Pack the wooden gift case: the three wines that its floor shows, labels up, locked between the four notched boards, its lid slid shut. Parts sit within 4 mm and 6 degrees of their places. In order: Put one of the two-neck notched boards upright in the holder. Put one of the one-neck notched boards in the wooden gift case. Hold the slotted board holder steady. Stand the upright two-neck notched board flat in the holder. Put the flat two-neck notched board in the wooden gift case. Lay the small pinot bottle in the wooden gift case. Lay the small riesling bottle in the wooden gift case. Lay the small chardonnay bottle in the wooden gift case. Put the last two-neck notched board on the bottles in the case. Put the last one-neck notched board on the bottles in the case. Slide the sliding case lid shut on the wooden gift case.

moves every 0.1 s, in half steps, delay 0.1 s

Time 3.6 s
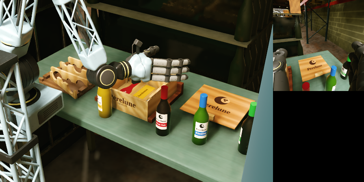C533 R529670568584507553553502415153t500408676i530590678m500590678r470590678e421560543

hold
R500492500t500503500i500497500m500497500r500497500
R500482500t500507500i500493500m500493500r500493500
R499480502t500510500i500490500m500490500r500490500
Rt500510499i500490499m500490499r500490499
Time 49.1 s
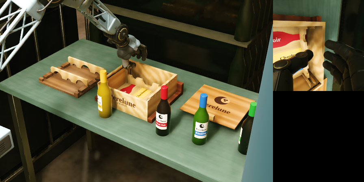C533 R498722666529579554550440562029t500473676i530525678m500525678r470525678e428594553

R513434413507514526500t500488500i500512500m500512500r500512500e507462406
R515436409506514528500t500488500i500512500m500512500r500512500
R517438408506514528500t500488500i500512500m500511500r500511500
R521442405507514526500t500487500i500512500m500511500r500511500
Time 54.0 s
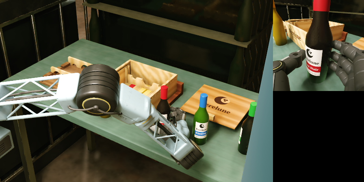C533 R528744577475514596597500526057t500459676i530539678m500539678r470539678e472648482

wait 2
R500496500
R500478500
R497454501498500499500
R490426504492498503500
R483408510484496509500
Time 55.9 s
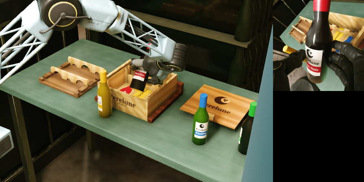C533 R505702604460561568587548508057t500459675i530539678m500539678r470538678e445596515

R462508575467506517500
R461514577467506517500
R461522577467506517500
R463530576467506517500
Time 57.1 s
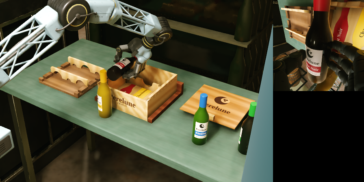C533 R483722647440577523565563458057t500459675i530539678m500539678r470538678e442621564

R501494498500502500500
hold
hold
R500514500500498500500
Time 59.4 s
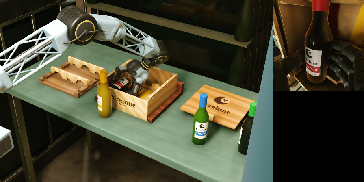C533 R481750649440577522565563457060t500456676i530539678m500539678r470539678e447636570

R498504499t500498500i500503500m500504500r500504500
R498502499t500497500i500504500r500504500
R500500500
R503494499499500497500
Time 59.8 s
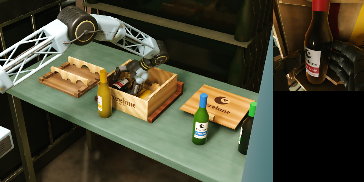C533 R481751649440577522565563458064t500455676i530542678m500542678r470542678e447637570

R504490495t500498500
R509484493497500497500t500499500m500501500r500501500
R513480490496500494500
R514474491496500494500t500501500m500501500r500501500
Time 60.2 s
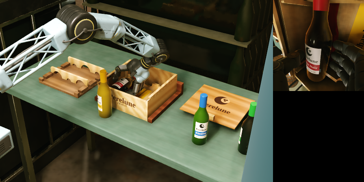C533 R482749648441578521566561457067t500453676i530543678m500543678r470543678e446635570

R515468489497500497500
R517466490499500497500r500501500
R518464488
R515448489
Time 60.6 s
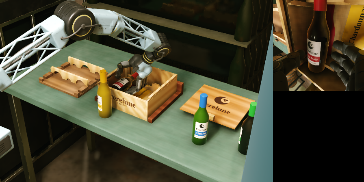C533 R486742646444580519568558456067t500454676i530543678m500544678r470544678e445631569

R514432491
R512420492
R507424494
R503440497
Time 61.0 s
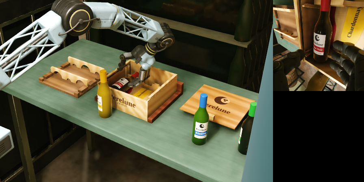C533 R489729644444581519568558456067t500454676i530543678m500544678r470544678e444625566

R503460499
R503478499
hold
hold
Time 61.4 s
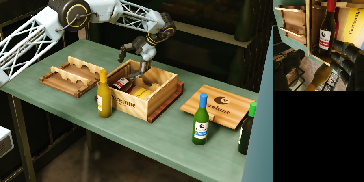C533 R490719644444581519568558455067t500454676i530543678m500544678r470544678e442621564

hold
R507486483506502496500t500498500i500502500m500502500r500502500
R516470465512504492500t500495500i500506500m500506500r500505500
R524452439520506487500t500491500i500509500m500509500r500509500
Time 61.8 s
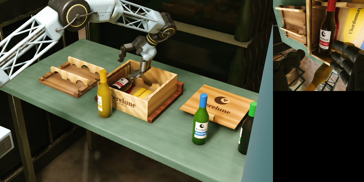C533 R490719644444581520568558456067t500454676i530543678m500544678r470544678e442619563

R530444426526506482500t500490500i500510500m500510500r500510500
R530444413530508479500
R528454408530512480500
R527468405530514479500i500502500
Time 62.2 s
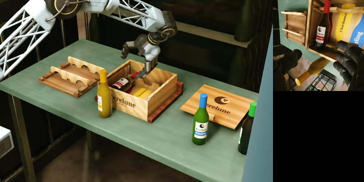C533 R497707628456581538574557463086t500445676i530554678m500554678r470554678e438600546

R526480407529514477500
R526492407527516476500
R526500407524518477500
R528512408522520477500
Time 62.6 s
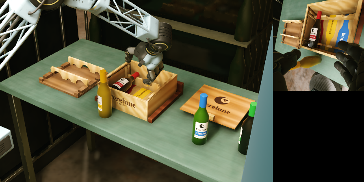C533 R503703609475577559579552467089t500443676i530555678m500555678r470555678e432586525

R529520410520520476500
R530530413519522475500
R533536416517524472500
R535544422515524474500
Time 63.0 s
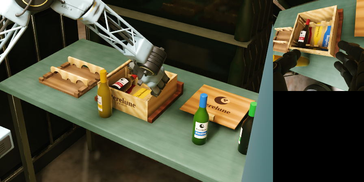C533 R509705592495570572582544463089t500443676i530555678m500555678r470555678e430581509

R538548427512522475500e520516439
R540548436510522474500e527522444
R542548443508522473500e532530446
R543550446508522473500e537538455
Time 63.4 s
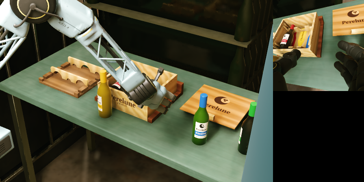C533 R519716574524559577582530452089t500443676i530555678m500555678r470555678e434584495

R547554452506522474500e543544468
R554556457507522473500e549552481
R562560458506524470500e559564493
R570564459506524470500
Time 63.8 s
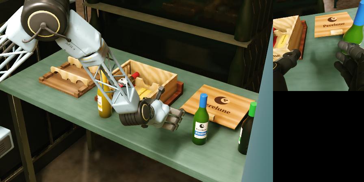C533 R529727563546548574578518440089t500443676i530555678m500555678r470555678e443594487

R577562464506524470500
R572558470505522472500
R558544480503516475500
R539528490502512484500
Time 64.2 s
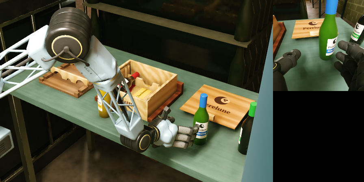C533 R543739555565536567570506429089t500443676i530555678m500555678r470555678e456610487

R518510498
R506500502501502496500
hold
hold
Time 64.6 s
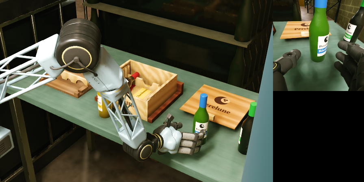C533 R550744553572528563566500425089t500443676i530555678m500555678r470555678e460617488

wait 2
R499498502
hold
R499498502
hold
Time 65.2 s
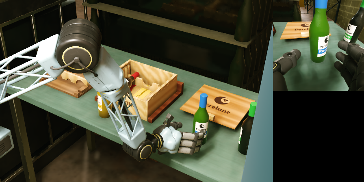C533 R550744553572528563566500425089t500443676i530555678m500555678r470555678e460617489

hold
R516502515t500502500i500499500m500499500r500499500
R531506530500502500500t500505500i500495500m500495500r500495500e510516513
R541510538
R543508539t500505500i500495500m500495500r500495500
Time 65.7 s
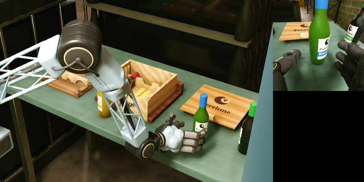C533 R554744556573528563565500424087t500444676i530554678m500554678r470554678e462618490

R535506531t500505500i500495500m500495500r500495500
R524504520t500505500i500495500m500495500r500495500
R512502509t500505500i500495500m500495500r500495500
Rt500505500i500495500m500495500r500495500
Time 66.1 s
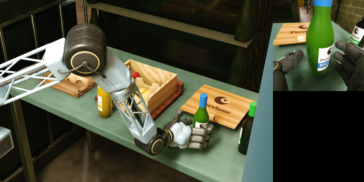C533 R561746563573528563565500424075t500450676i530548678m500548678r470548678e464623494

Rt500505500i500495500m500495500r500495500
Rt500505500i500495500m500495500r500495500
Rt500505500i500495500m500495500r500495500
Rt500505500i500495500m500495500r500495500
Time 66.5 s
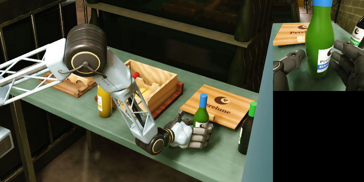C533 R562746563573528563565500424066t500454676i530543678m500543678r470543678e464623495

Rt500505500i500495500m500495500r500495500
Rt500499500i500499500m500501500r500495500
Rt500503500i500498500m500498500r500499500
Rt500512498i500494499m500494499r500495499
Rt500521495i500490498m500489498r500492498
Rt500523494i500489498m500489498r500490498
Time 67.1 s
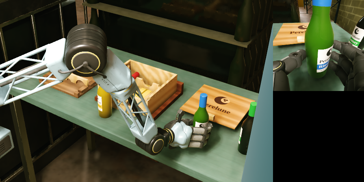C533 R562746563573528563565500424058t500458676i530539678m500539678r470538678e464623495

Rt500523494i500488498m500488498r500489498
R500496500m500487498r500488498
R500478500
R499456502497500501500
R497428512488500502500e462430515
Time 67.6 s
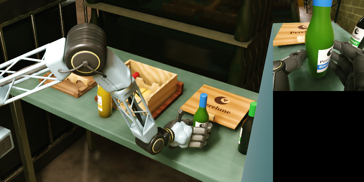C533 R562746563573528563565500424056t500459675i530538678m500539678r470537678e464622495

R497408525479500505500e445408530
R492402536471500508500e429396549
R486406540466502510500e420398561
R480414544463502511500e419410563
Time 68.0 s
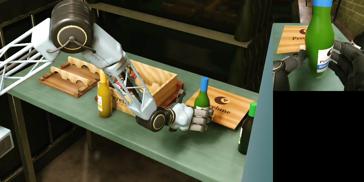C533 R561729567571539558565492425056t500459675i530538678m500539678r470537678e453604501

R474422548463500511500
R468432548463500511500
R466440549463500511500
R462450547466500510500
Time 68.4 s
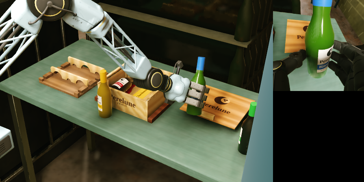C533 R556713576567559544566478429056t500459675i530538678m500539678r470537678e436587514

R460458547468500509500
R460466547468500509500
R460472547471502508500
R458478546471502508500e461492560
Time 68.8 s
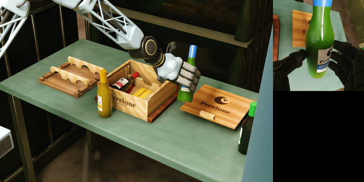C533 R548705586562573528569466436056t500459675i530538678m500538678r470537678e423580527

R452482550467502506500e464496557
R446488556464504505500e468504565
R443496563462504504500e477512564
R440504564462506504500e486520568
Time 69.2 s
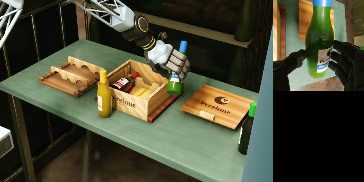C533 R537701596559580509570455444056t500459675i530538678m500538678r470537678e415579540

R441512563462510504500
R442518565462512502500
R444528566463514500500
R447536563466516499500
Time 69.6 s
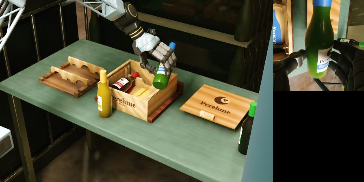C533 R524703609556581483568443454056t500459675i530538678m500538678r470537678e413584555

R450544562468520500500
R455550560468522498500e503596607
R464554557470522499500e510606599
R469552550475522499500e527608579
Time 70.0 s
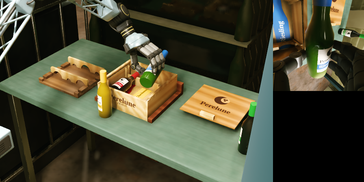C533 R514712621552574456562433460056t500459675i530538678m500538678r470537678e413600576

R479542537479520498500e527594556
R486532525486514499500
R492518514494508500500
hold
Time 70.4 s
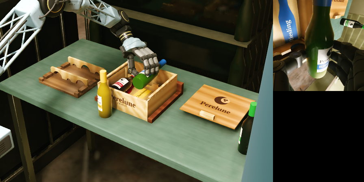C533 R508721629544565438557426463056t500459676i530538678m500538678r470537678e417620589

hold
hold
hold
hold
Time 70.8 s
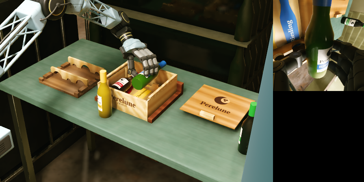C533 R508722629543564437556426463056t500459676i530538678m500538678r470537678e418622590

hold
R501498498
hold
hold
hold
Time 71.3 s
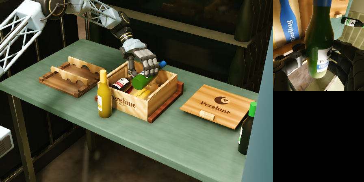C533 R508723629544565437556426463056t500459676i530538678m500538678r470537678e418622590

R499514497499500497500
R500532496
R501552496499500497500
R503562497
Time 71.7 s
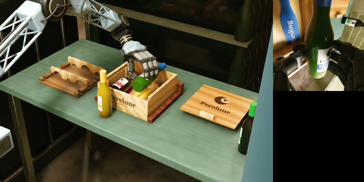C533 R508726629544564437555425463056t500459676i530538678m500538678r470537678e418624591

R503570497
R503570497e510544517
R503558497e507538516
R501544498e506530513
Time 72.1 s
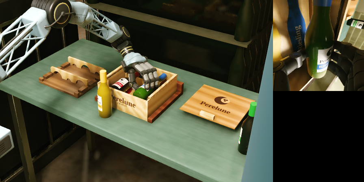C533 R509739628544563437555425463056t500459676i530538678m500538678r470537678e421633594

R500532500
R500524500
R500512500
hold
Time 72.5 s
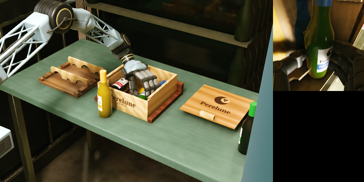C533 R510749628545563437555425464056t500459676i530538678m500538678r470537678e422638596

hold
R500504500
R499506502
hold
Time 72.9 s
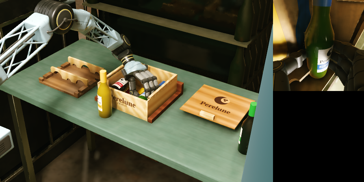C533 R510750628545563437555425464056t500459675i530538678m500538678r470537678e422638596

hold
R500508500t500511498i500494499m500493499r500494499
R500510500t500499500i500499500m500499500r500499500
R500510500500502500500i500501500m500501500r500500501
Rr500499500
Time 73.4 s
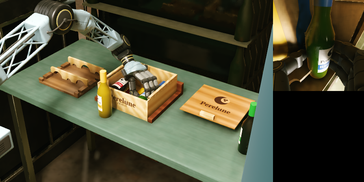C533 R510750628545563437555424464058t500460675i530540678m500540678r470539678e422639596

Rt500498500r500499500
R498506499i500499500m500499500r500499499
Rt500494500i500503500m500503500r500503499
R498502499t500493500i500504499r500504499
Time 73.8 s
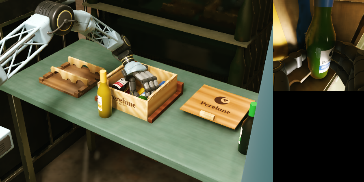C533 R510751628545563436554424464061t500459675i530542678m500543679r470542678e422640596

R496498500503500503500t500492501
R492492503504500506500t500491501i500501500
R489486506504500506500t500491501m500500499r500500501
R488482508504500506500r500499500
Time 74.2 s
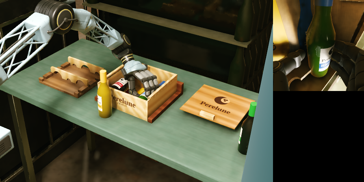C533 R509750628543565437556426462069t500453676i530545678m500545678r470545678e422638595

R486474509505500509500t500499500m500499500
R484468509505500509500t500503500
R483466510505500509500t500504500
R482464512504500506500
